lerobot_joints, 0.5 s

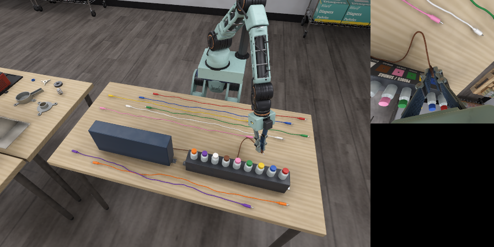R joints -35 35 -8 102 18 26 -25, 532 291 99, 24 19 -95, -63 78 0, 11. Torso joints 330. Base. Camera 1171 133 936, -63 -19 -75, -26 96 -3
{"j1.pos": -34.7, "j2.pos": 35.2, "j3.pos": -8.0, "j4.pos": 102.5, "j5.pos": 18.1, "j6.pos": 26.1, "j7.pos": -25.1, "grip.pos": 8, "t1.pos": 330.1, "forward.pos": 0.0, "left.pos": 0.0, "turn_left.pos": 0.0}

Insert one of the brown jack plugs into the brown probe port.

{"j1.pos": -35.7, "j2.pos": 30.9, "j3.pos": -16.6, "j4.pos": 112.1, "j5.pos": 19.6, "j6.pos": 22.2, "j7.pos": -12.8, "grip.pos": 0, "t1.pos": 330.1, "forward.pos": -0.1, "left.pos": 0.0, "turn_left.pos": 0.0}
